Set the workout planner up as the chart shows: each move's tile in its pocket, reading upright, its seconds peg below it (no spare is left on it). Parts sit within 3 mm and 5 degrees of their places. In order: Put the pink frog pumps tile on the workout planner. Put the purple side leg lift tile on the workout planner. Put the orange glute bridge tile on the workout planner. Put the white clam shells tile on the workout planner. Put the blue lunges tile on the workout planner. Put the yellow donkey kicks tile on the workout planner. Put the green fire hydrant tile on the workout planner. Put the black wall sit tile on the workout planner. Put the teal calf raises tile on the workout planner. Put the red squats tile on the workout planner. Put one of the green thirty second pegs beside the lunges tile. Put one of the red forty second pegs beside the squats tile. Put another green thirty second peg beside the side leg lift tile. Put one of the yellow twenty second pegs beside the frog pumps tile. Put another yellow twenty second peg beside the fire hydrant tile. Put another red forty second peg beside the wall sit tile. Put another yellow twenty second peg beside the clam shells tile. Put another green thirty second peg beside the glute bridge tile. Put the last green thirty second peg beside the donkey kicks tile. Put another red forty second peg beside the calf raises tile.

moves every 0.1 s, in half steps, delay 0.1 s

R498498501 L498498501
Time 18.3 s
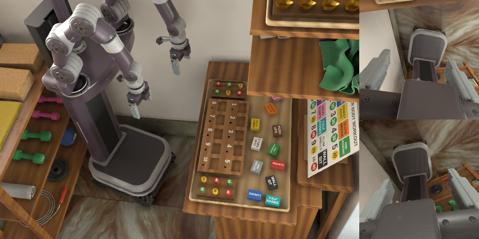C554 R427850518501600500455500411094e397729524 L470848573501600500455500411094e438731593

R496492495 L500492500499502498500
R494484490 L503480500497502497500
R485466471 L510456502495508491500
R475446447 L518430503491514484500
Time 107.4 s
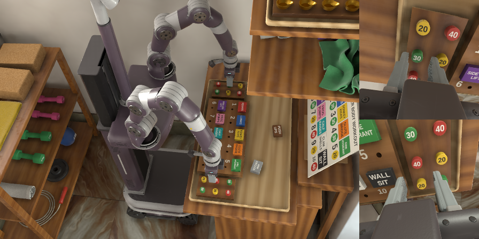C554 R497894456500600500482500402047e465776471 L525901589500600500482500402036e492781587

L493512504
L494524505
L495530504
L495528504
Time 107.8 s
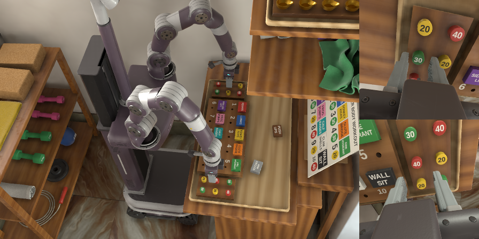C554 R496894455500600500482500402047e465776471 L524905590500600500482500402036e495785587

L497518503
L498508501
hold
hold
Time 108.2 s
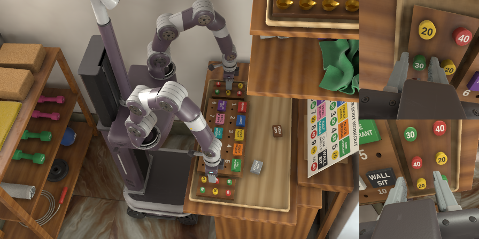C554 R496894456500600500482500402047e465776471 L524908590500600500482500402036e497786588

hold
L497498500500500500464
hold
hold
hold
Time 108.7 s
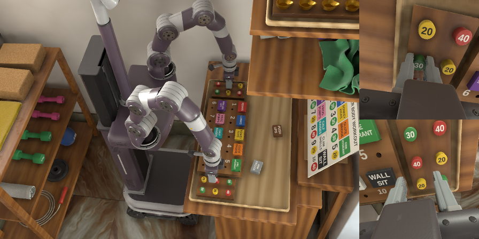C554 R496894455500600500482500402047e465776471 L524908590500600500482500402020e496786588

L500494500
L500482500
L499466498
L498452494
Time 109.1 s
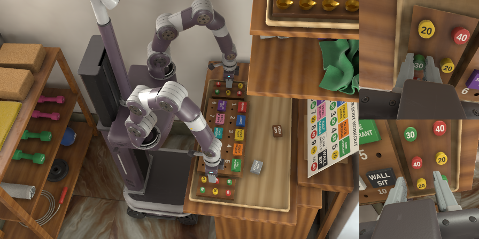C554 R497894456500600500482500402047e465776471 L524905590500600500482500402020e494784587

L497454479
L495470454
L495488427
L493496407
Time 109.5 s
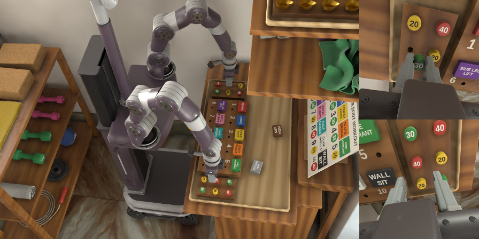C554 R496894456500600500482500402047e465777471 L523898581500600500482500402020e490779582

L493498397
L492498393
L493500392
L493500392498500501500
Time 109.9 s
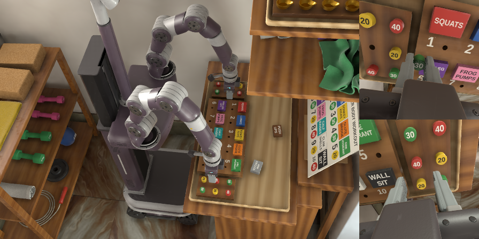C554 R496894455500600500482500402047e465776472 L523898560500600500482501402020e489780569

L493500392
L493500395
L492506406
L494516426
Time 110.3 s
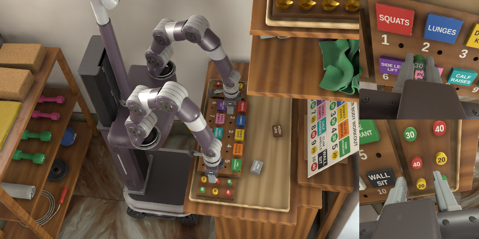C554 R496894455500600500482500402047e465776472 L522899539500600501482501402020e488783557

L496520450
L499516477
L499510496499500498500
L498504501
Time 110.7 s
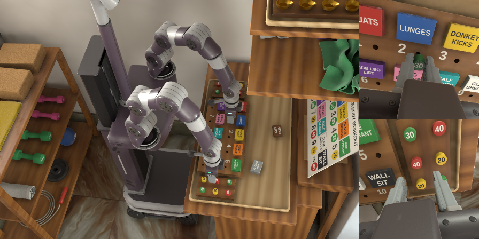C554 R497894455500600500482500402047e465776471 L522902532500600500482500402020e489787553

L498500501
hold
hold
L498500504
L497504505
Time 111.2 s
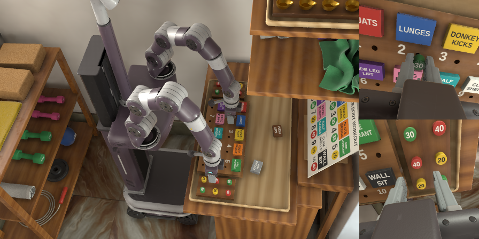C554 R496894455500600500482500402047e465776471 L522902532500600500482500402020e489787553

L497506505
L498508504
L500514503
L498518501
